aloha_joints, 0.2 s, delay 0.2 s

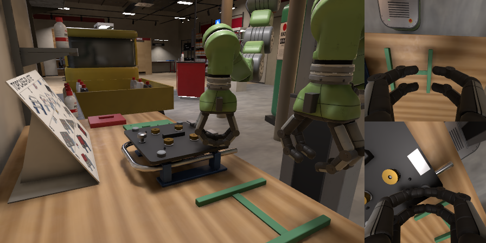R joints -34 13 30 66 125 141 12, 477 71 75, 0 -1 -100, -85 53 0, 0, tips 18 -7 129, 18 5 129, -18 5 131, -18 -6 131. L joints 18 -19 58 78 70 -159 -37, 432 311 112, 0 0 -100, -1 100 0, 24, tips 18 20 131, 18 -20 131, -18 -20 131, -18 20 130. Torso joints 800. Base. Camera 818 536 302, -44 -85 -28, -89 46 0
[0.309, -0.327, 1.012, 1.356, 1.217, -2.778, -0.652, 0.19, 0.018, 0.020, 0.131, 0.018, -0.020, 0.131, -0.018, -0.020, 0.131, -0.018, 0.020, 0.130, -0.596, 0.231, 0.519, 1.150, 2.187, 2.453, 0.203, 0.00, 0.018, -0.007, 0.129, 0.018, 0.005, 0.129, -0.018, 0.005, 0.131, -0.018, -0.006, 0.131, 0.800, 0.000, 0.000, 0.000]

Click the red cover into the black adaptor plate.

[0.309, -0.334, 1.018, 1.358, 1.219, -2.781, -0.650, 0.19, 0.018, 0.021, 0.130, 0.018, -0.020, 0.131, -0.018, -0.021, 0.130, -0.018, 0.021, 0.130, -0.435, 0.062, 0.717, 1.214, 2.038, 2.644, 0.034, 0.19, 0.018, -0.020, 0.131, 0.018, 0.020, 0.130, -0.018, 0.020, 0.131, -0.018, -0.020, 0.130, 0.801, 0.000, 0.000, 0.000]
